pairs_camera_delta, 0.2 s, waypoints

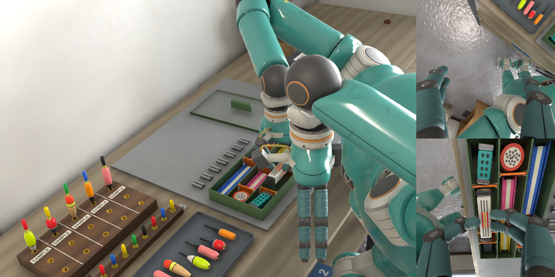R 169 71 1245, 9 82 56, -81 -26 52, 15, tips 0 -17 130, 12 15 131, -12 15 131. L 157 120 807, 9 82 56, 10 -57 82, 126, tips 0 75 145, 12 -74 147, -12 -74 147. Base. Camera 1626, -9 -82 -56

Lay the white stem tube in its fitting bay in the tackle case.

R: position x=+1 y=+5 z=+6 rotation rx=+0.1 ry=-0.1 rz=+0.0 grip=-15 thumb thumb_x=+0 thumb_y=+5 thumb_z=-3 index index_x=+0 index_y=-5 index_z=-2 middle middle_x=+0 middle_y=-6 middle_z=-3 | L: position x=-1 y=-1 z=+0 | base forward=+0 left=+0 turn_left=+0.0
